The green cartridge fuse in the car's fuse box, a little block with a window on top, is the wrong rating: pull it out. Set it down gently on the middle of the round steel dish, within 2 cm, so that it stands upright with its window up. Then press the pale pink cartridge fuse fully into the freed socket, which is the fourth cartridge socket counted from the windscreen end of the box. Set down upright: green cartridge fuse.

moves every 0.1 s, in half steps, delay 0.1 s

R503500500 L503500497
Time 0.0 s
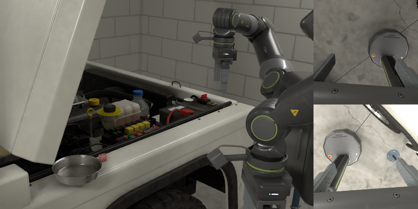C519 R556589567500600500498500600110e601551623 L549613402500600500498500600110e600513374

R503496500e500496500 L504496499
R503486500e499488501 L503486500e497484503
R504474499e499476501 L501474499e497472503
R506462500e500464500 L501462499e497462503
R503452500e516438490 L504452499e501458501
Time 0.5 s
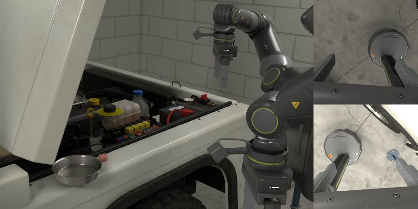C519 R556585567500600500498500600110e602548623 L549609402500600500498500600110e600510374

R503444500e534412477 L504444499e507456501
R504450499e521428484 L504452499e503458500
R504458499e503454497 L504460496e497458503
R501462499e499460501 L501460499e496458501
R501460501e500460500 L500458500e497458503
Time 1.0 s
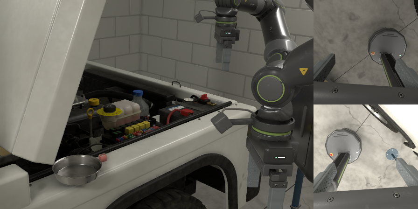C519 R557572567500600500497500600110e606531620 L549595401500600500498500600110e601499373

R501462501e496466504 L501462499e496460501
R504458499e501458499 L504460499e499458501
R504458499e503456497 L504458499e499458501
R506460500e499462501 L504460499e497458503
R504460499e499462501 L503462497e497460503
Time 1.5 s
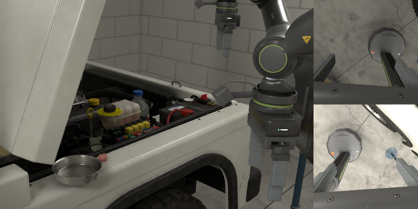C519 R556561568500600500498500600110e606519620 L549584402500600500498500600110e602488373

R503460500e501458499 L501460499e497458503
R503462500e499462501 L503462500e497458503
R503464500e490472507 L503464500e494458503
R503470500e469500520 L504470499e489458503
R503482500e472508517 L503482497e489470503
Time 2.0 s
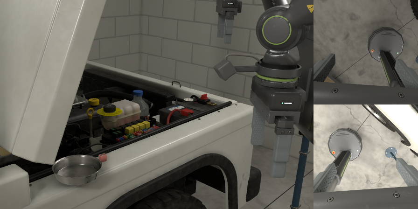C519 R556550567500600500498500600110e605510621 L549574402500600500498500600110e601477374

hold
hold
L504498499
hold
hold
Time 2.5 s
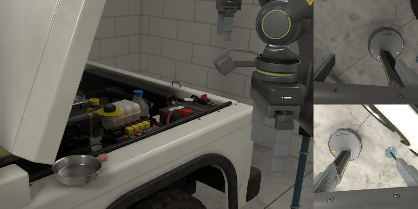C519 R556549567500600500498500600110e602510622 L549573402500600500498500600110e600473374

hold
R501500499497502500500
R500502492494504500500
R499504484490508499500
R497506477484512496500
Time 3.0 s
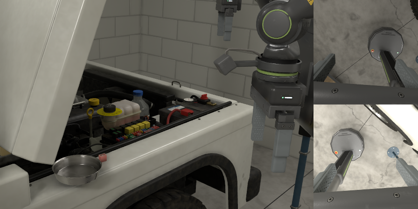C519 R556550566500600497500503600110e600512623 L549573402500600500498500600110e600473374

R493506470479518496500
R490506462473522493500
R487506456469526489500
R486504452466530486500e476536510
R483500446462534482500e473544510
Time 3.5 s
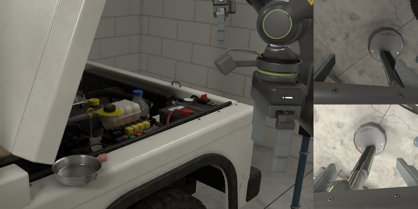C519 R552552556505596472521526594110e597516625 L549573402500600500498500600110e600473374

R480496441458538477500e473548510
R479490439455542472500
R473484439452546463500
R467478442449550455500
R460472449445552445500
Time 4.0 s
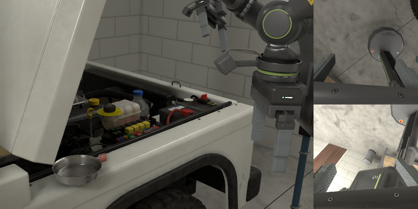C519 R545549540510573432565547560110e589530627 L549573402500600500498500600110e600473374

R452466458443554438500
R442462468440554429500
R432462480438552421500
R422468499435548412500
R412476517430546405500
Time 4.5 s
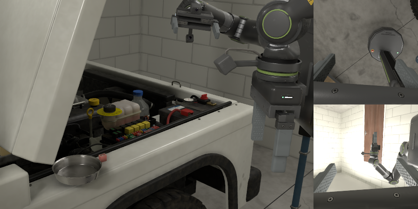C519 R528540532499519402600502499110e585550627 L549573402500600500498500600110e600473374

R403490536426542401500
R397510555422538397500
R394532572416534394500
R396558588409532393500
R400586603404532393500
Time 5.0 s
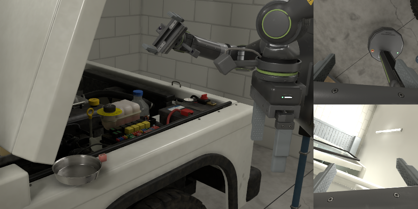C519 R499543546454469417551414504110e588577622 L549573402500600500498500600110e600473374

R404616619398534396500
R415644627392538401500
R432660627395544410500
R449656619408546422500
R463640605423546435500
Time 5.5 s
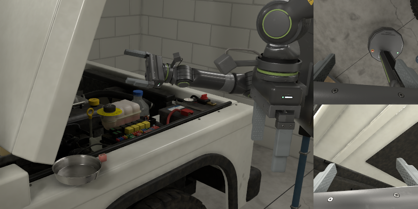C519 R475581579405482474488443581110e598599610 L549573402500600500498500600110e600473374

R475620593438546444500
R482600581450546448500
R485582569460542452500
R492568559467538456500
R499556550472536460500
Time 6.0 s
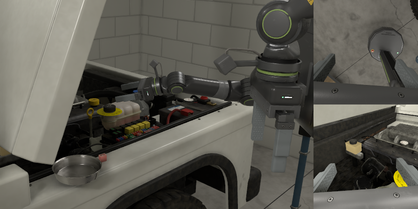C519 R468611603405529513512494599110e594605605 L549573402500600500498500600110e600473374

R506546540476534462500
R513538532477532463500
R518532524477530463500
R523528517479526465500
R525524511482524468500
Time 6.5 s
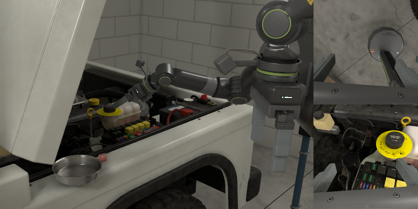C519 R470623612429564528542507591110e582603603 L549573402500600500498500600110e600473374

R527518504483522469500
R528514500484520470500
R528508497487518473500
R527506496487516476500
R525502494489514477500
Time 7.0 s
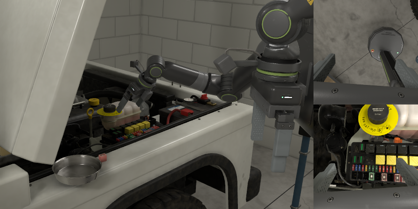C519 R477628613455585528560505580110e573601602 L549573402500600500498500600110e600473374

R524500493491510480500
R521498493493508484500
R518498493493508487500
R516496496494506489500
R511496497496504493500
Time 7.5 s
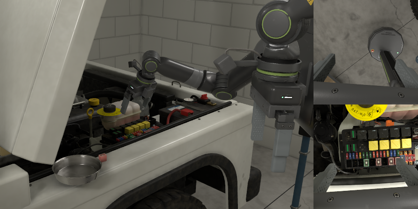C519 R483628611472593524568501573110e569599602 L549573402500600500498500600110e600473374

R508496497499502496500
hold
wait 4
R504496499
hold
R504498499
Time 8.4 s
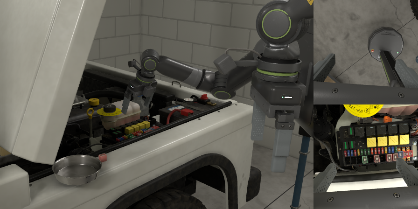C519 R484628611475594524569500573110e567598602 L549573402500600500498500600110e600473374

hold
hold
R501514499500500500460
R501532499500500500460
R501550499500502500460
R501558499
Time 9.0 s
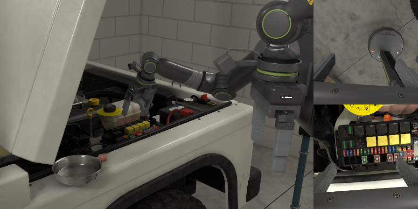C519 R484631611475594524569500573110e568600601 L549573402500600500498500600110e600473374

R504548499500500500460
R504532499500500500460
R503516500500500503460
R501504499500500503460
R503496497500500500467
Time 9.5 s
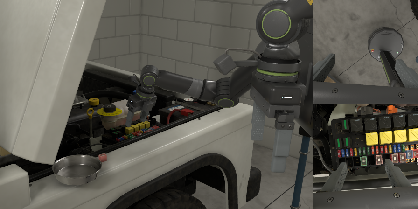C519 R484643611475594524569500572062e570604597 L549573402500600500498500600110e600473374

hold
R501498499
hold
hold
hold
R500510497
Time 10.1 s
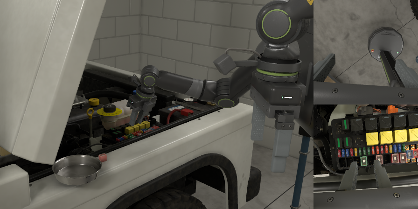C519 R484643611475594523569500572029e570604597 L549573402500600500498500600110e600473374

R499526496
R496538496
R494542497
R496538499
R499530501
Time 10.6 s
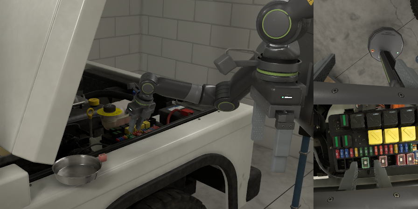C519 R483651610476594523569500572029e569607593 L549573402500600500498500600110e600473374

R499524501
R500516503501498501500
R501508501
R503502500500500500500
hold
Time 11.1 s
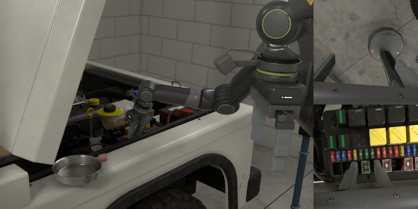C519 R482657611475594524569500573029e569609591 L549573402500600500498500600110e600473373

R501496499500500500471
hold
hold
hold
hold
hold
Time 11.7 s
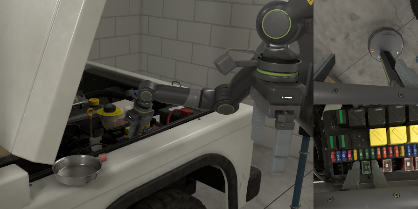C519 R482657611475594524569500573015e568609591 L549573402500600500498500600110e600473374

hold
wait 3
R503486497
R501474499
R503456497
R503434497
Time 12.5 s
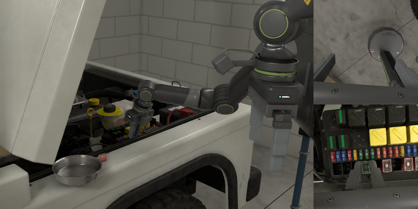C519 R482657611476595522569500572014e569608591 L548573402500600500498500600110e600473373

R501410490
R499418479
R479440453500492500500
R463466424499484499500
R459484408499476499500
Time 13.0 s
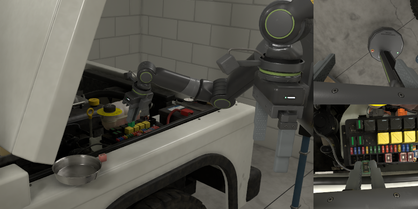C519 R479637603474594522566500576014e565604594 L549573402500600500498500600110e600473373

R459490403500470500500
R462492400500466500500
R463492401500466500500
R463494401500466500500
R460494401500466500500
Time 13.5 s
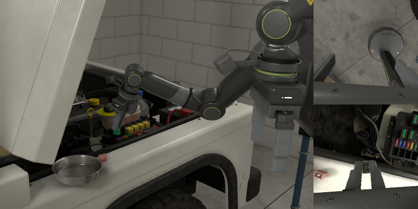C519 R467635576469594514541500591014e554609577 L549573402500600500498500600110e600473373

R459494403500466500500
R460496404499466501500
R460496404499468501500
R462494403500468500500
R462492403501466501500
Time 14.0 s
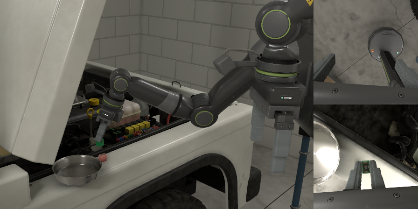C519 R455634549466594503510500600014e543608558 L549573401500600500498500600110e600473374

R463492404500466503500
R464494408499466501500
R467494417500468500500
R477496438500474500500
R486496460500480500500
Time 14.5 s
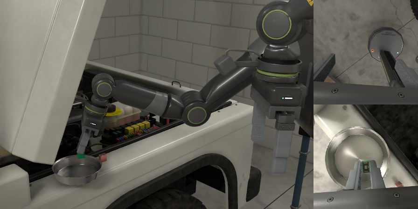C519 R445633523467594493478499598014e534601541 L549573401500600500498500600110e600473373

R496496482
hold
R504500504
hold
R503502503
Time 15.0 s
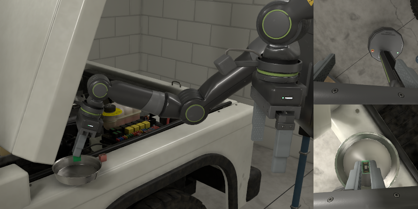C519 R443633520467594491472499596014e532598538 L549573401500600500498500600110e601473373

R503512503
R503528503
R501536504
R503538506
R503530503
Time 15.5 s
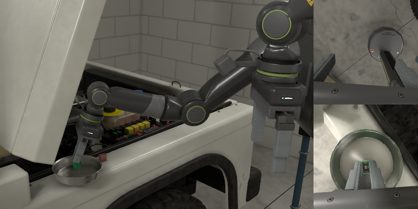C519 R443640520467594491472499596014e533599538 L549573401500600500498500600110e600473373

R503520503499500499500
R503512503
R503510503
hold
R504502501500500500515
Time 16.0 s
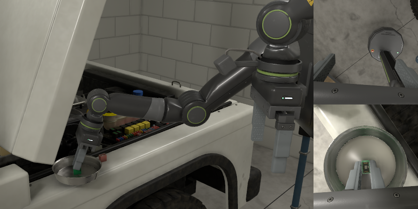C519 R443644520468594490472500596014e533600538 L549573401500600500498500600110e600473373

hold
hold
hold
hold
hold
hold
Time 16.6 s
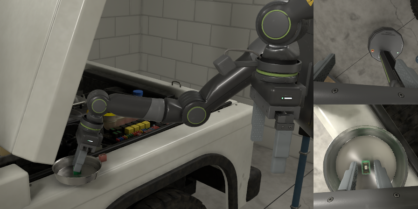C519 R443645520468594491472500596029e533600538 L549573401500600500498500600110e600473373

hold
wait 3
R503498503
R503498506
hold
hold
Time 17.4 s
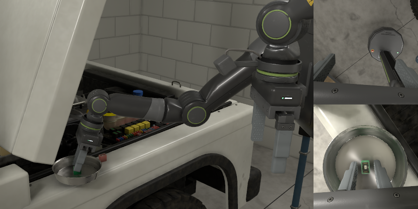C519 R443645520468594491472500596029e533600538 L549573401500600500498500600110e600473373

hold
R506486503
R508472506500498500500
R517464517501494496500
R526464534504488490500
R534480554507482487500
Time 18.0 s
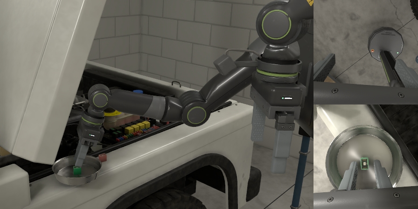C519 R445640522470595491470500595029e533600540 L549573401500600500498500600110e600473373

R541498569508478483500
R544508575510476479500
R541506575511476480500
R538506566510478482500
R534504556510478482500
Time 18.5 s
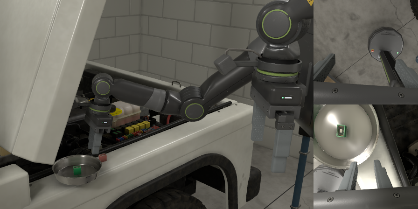C519 R455639539487599494451498587029e534600550 L549573402500600500498500600110e600473373

R526502540507480484500
R517500528506486489500
R510500513504492493500
hold
R504498501
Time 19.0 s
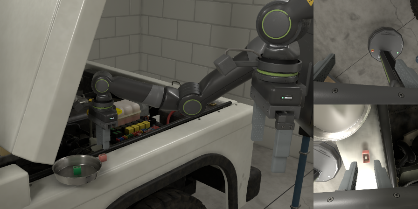C519 R460640549500600500438500578029e533598554 L549573401500600500498500600110e600473373

hold
R501500501
R500514503499502501500
R499526501
R501530501501502501500
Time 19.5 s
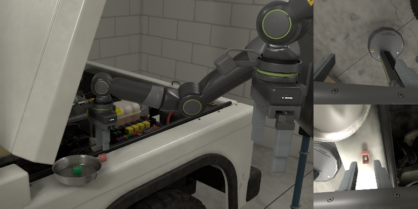C519 R460642550500600499438500579029e533598554 L549573401500600500498500600110e600473373

R501526501501502501500
R503522500500502500500
R503516500
R503508500
hold
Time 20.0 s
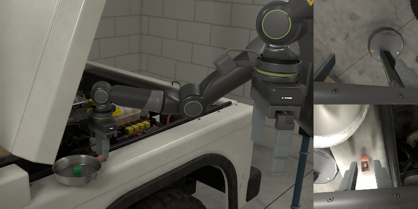C519 R460649550500600500439500580029e533599553 L549573401500600500498500600110e600473373

hold
R501498501500500500471
hold
hold
R504498501
hold
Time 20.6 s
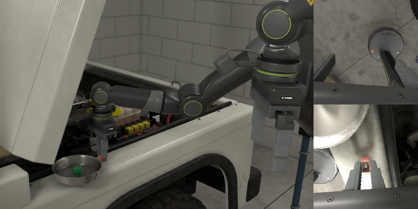C519 R459649550500600500439500580015e533598553 L549573401500600500498500600110e600473373

hold
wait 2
R501484501
R504470504500502500500
R511460523500512500500
R520460542501524499500
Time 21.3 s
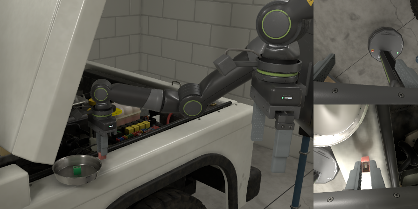C519 R460646550500600500440500580014e533598554 L549573401500600500498500600110e600473373

R527474564501538499500
R531494576500548497500
R533502583501552496500
R533502581503550497500
R531500579503550497500
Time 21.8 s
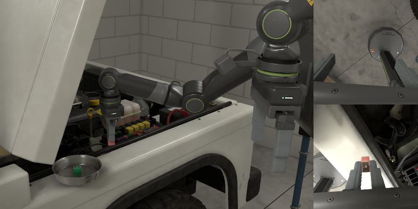C519 R466641567502600501473499596014e537599566 L549573402500600500498500600110e601473373

R533500581501552496500
R534500579503552497500
R534502579503550497500
R534502579503550497500
R531500579503552497500
